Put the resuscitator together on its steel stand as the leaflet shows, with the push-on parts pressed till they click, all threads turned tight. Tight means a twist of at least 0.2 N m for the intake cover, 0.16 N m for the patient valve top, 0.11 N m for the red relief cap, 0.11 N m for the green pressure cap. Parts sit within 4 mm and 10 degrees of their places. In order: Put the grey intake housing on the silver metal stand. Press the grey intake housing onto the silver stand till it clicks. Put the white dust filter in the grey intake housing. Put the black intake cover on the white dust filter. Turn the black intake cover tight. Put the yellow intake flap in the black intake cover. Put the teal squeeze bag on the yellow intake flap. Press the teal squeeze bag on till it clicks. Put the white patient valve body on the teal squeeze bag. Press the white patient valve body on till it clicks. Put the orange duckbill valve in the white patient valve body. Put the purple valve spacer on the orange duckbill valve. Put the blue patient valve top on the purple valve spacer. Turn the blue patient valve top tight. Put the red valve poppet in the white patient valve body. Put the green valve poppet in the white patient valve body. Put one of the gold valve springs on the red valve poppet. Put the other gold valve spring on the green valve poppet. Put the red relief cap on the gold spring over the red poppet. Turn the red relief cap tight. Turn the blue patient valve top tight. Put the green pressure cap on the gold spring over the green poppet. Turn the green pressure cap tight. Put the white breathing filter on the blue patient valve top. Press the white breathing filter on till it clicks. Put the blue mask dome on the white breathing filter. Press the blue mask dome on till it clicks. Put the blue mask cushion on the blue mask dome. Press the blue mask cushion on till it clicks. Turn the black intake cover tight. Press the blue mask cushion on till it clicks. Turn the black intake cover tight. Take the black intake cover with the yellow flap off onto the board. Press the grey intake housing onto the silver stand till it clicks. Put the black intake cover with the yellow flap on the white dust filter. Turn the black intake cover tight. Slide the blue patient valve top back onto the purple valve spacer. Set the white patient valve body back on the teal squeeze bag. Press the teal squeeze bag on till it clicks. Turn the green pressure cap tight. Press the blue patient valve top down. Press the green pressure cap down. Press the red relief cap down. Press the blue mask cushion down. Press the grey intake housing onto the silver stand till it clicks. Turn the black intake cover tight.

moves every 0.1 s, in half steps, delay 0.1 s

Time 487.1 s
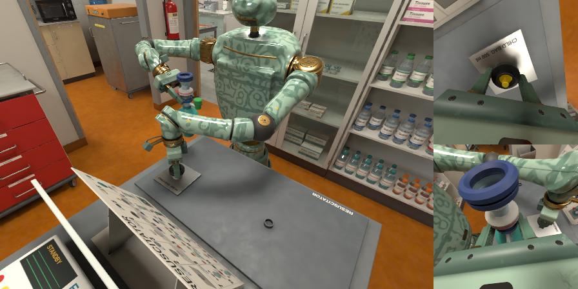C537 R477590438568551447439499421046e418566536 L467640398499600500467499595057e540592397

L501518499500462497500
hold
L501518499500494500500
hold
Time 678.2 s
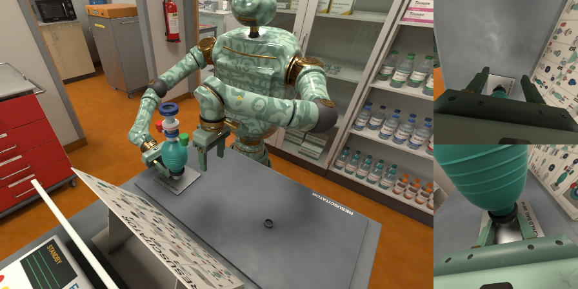C537 R466646398573539443438499421046e434603498 L501608373499600500436500423069e572569376

hold
hold
hold
hold
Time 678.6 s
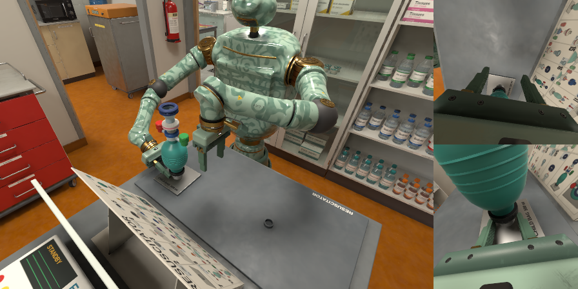C537 R466646398573538443438499421046e434603498 L501608373499600500436500423069e572569376

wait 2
R500502500
R500508500
R500512500
R500514500503502500500
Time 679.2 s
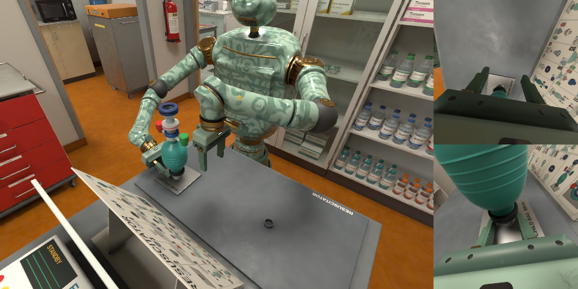C537 R466646398573537443439499421046e434604498 L501608373499600500436500423069e572569376

R500518500
R500520500
R500522500
R499522499506500503500
